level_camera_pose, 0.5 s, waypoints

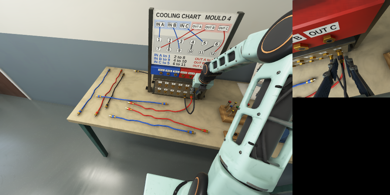R 327 572 589, 8 91 40, 98 0 -20, 25. Base. Head 10 47. Camera 695, 0 73 68, 100 0 0
R582643397508591540598500480025 B500500500 E500500

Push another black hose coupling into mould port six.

R581644393508591540598500481025
